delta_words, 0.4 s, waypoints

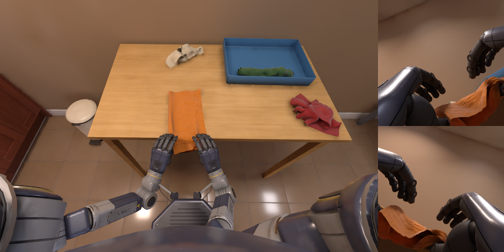R 31 651 295, -40 29 87, -12 -96 26, 39, tips 15 21 124, 21 74 125, 4 76 125, -12 74 121, -28 76 109. L -63 648 293, 36 32 88, -12 95 -30, 41, tips 15 -20 124, 21 -75 126, 4 -76 125, -13 -75 122, -28 -76 109. Base. Head 0 60. Camera 1521, 0 87 50, 100 0 0

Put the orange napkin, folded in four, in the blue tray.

R up 3 near 5 tipnear 1 close 8t500501500i500498501m500496500r500498500l500498500 L left 1 up 4 near 3 tipnear 1 close 11t500498500i500504499m500504500r500502500l500502500 B500500500
